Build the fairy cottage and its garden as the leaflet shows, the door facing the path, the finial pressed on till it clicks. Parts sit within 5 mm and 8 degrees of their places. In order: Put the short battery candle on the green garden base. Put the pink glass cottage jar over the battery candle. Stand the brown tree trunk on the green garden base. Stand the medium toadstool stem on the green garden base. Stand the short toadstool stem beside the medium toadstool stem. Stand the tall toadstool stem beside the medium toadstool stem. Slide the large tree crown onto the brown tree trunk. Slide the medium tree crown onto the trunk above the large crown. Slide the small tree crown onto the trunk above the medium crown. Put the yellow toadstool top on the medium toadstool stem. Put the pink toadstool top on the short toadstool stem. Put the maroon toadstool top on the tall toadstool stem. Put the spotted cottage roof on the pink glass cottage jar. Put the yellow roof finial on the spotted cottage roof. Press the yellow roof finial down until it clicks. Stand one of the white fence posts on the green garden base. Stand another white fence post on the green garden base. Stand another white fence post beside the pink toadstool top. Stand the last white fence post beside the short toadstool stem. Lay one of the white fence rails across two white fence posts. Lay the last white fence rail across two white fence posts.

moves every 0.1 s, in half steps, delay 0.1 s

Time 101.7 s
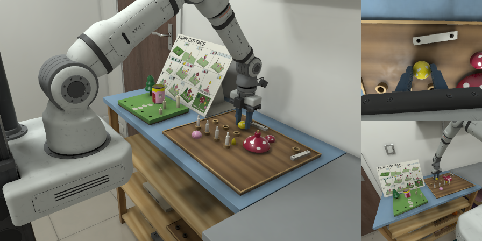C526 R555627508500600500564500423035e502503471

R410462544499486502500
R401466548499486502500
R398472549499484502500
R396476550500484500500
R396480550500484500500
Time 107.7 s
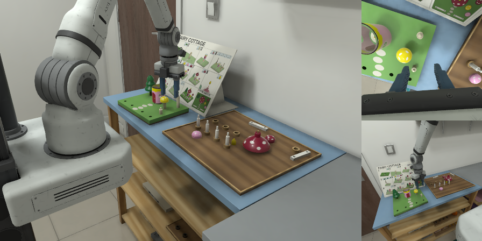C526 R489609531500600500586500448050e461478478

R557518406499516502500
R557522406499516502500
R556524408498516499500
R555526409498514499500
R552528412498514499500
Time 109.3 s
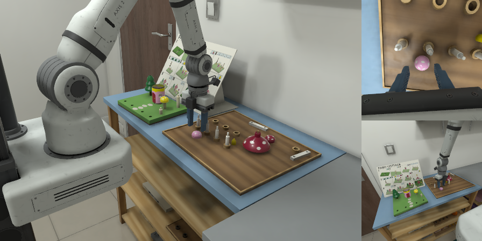C526 R512623493500600499573500432050e481480466

R500520500
R500530500
R500532500
R498528499
R498522499
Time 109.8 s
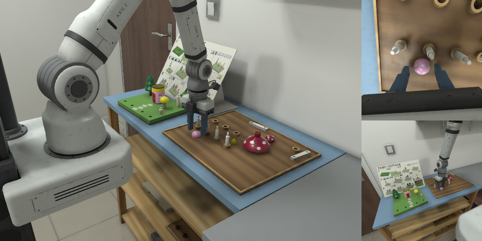C526 R512627493500600499573500432050e484484468

R500514500
hold
hold
hold
R500500500500502500460
R500500500500500500460
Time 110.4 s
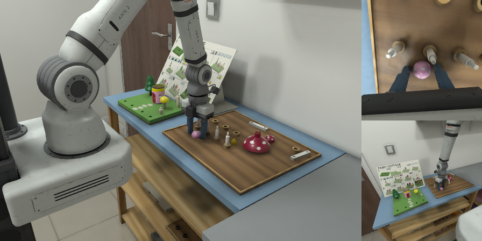C526 R512631493500600499573500432050e485486470

R500500500500500500460
R500500500500500500461
hold
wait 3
R495484504
R487468512500498500500
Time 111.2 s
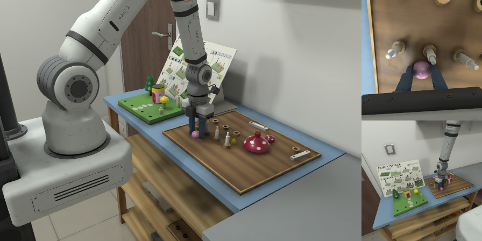C526 R512631493500600499573500431034e485486470

R468454535500492500500
R448452557500488500500
R434458576500484500500
R426464583500482500500
R422470586502482501500
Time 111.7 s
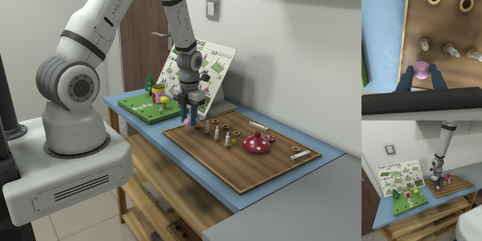C526 R503621503500600499577499437034e474480471

R422474586502482501500
R424478587502484501500
R429484582499484502500
R440494568499486502500
R456502551502488501500
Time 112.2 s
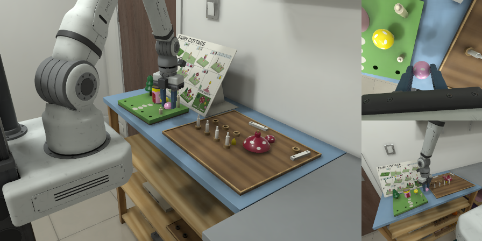C526 R484615524500600499586499449034e460479479

R473510531
R485512517502496501500
R495510506
hold
R500500500
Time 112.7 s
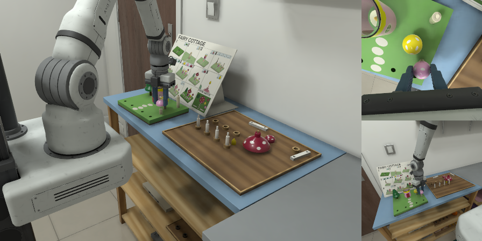C526 R477617532500600500589500454034e457481484

hold
hold
R500508500
R500516500
R500518500
R500514500
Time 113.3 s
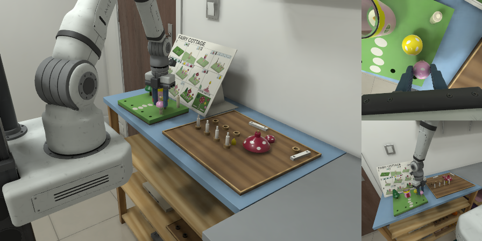C526 R477618532500600500589500454034e457482485

R500510500
R500510500
R500508500
hold
hold
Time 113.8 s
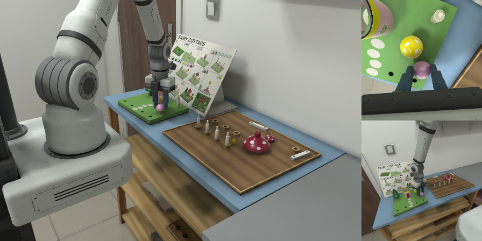C526 R477621532500600500589500454034e458484487

hold
R500500500500500500516
hold
hold
hold
hold
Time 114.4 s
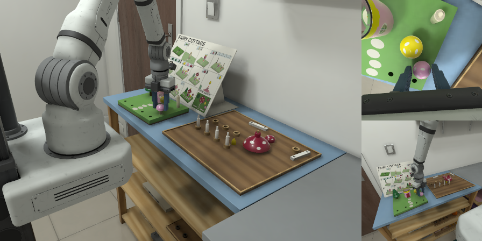C526 R477622532500600500589500454044e458484487

hold
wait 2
R501482498
R504464497
R519450489500504500500
R541450481500508500500
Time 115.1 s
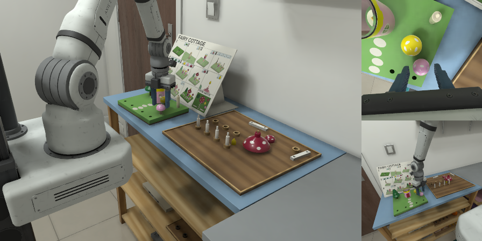C526 R478617532500600500589500454050e458482485

R571462467500512500500
R594476456500516500500
R607490449500518500500
R611500449498520499500
R611508447498520499500
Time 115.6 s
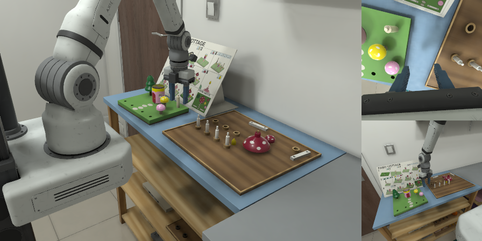C526 R501610521499600500581500442050e468478474

R611510447498518499500
R612510447501518498500
R611510449501518498500
R610512448500520500500
R610512448498520499500
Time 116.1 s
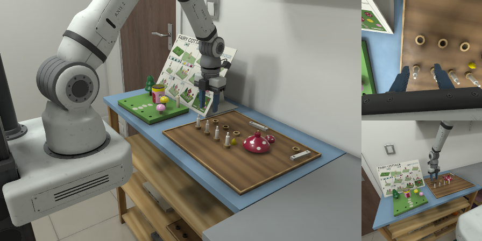C526 R526613509499600500572500431050e480482469

R612512447499520497500
R611510447499518497500
R611512447500518500500
R610512448500518500500
R609516450501518498500
